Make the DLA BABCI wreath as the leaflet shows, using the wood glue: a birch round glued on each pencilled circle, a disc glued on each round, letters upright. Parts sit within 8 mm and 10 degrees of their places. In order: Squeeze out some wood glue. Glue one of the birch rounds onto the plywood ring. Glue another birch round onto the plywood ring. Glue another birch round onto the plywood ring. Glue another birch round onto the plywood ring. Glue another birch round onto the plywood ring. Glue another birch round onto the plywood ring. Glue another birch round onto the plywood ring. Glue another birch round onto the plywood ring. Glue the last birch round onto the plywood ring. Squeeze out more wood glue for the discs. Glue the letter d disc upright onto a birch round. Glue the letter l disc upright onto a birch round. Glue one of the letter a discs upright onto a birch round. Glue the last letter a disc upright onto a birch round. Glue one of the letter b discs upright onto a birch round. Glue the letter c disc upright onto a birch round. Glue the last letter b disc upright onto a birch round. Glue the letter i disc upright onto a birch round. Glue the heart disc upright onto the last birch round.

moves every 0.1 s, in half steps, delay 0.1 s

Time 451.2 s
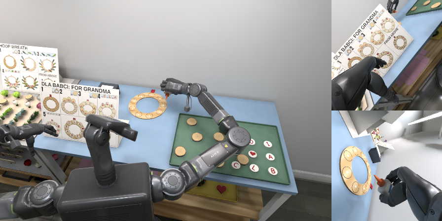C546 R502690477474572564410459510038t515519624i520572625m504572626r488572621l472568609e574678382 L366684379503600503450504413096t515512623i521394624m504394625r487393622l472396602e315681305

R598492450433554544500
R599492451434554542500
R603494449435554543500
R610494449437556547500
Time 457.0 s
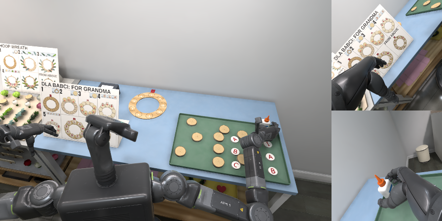C546 R628705430516538591599497484065t515507625i521586626m504587626r487587621l473589609e583707315 L366684379503600503450504413096t515512623i521394624m504394625r487393622l472396602e315681305

R483460440499498498500
R471458435492492495500
R454460439485482491500
R426464450469466482500e479474437
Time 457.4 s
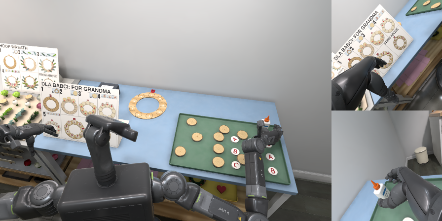C546 R625698419515540590599496485065t515507625i521586626m504587626r487587621l473589609e579708307 L366684379502600503450504413096t515512623i521394624m504394625r487393622l472396602e315681305

R401468459458450475500e478454436 Le500500500
R390474468447440469500e484436444
R394482470445438469500e487430454
R401490475445436469500e493432474
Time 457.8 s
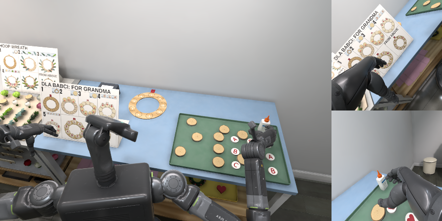C546 R608693409498560580597481516065t515507625i521586626m504587626r487587621l473589609e576700295 L366684379503600503450504413096t515512623i521394624m504394625r487393622l472396602e315681305

R412496480445436469500e501442490
R418502483445436469500e509450506
R420506486445436469500
R423508487447438472500
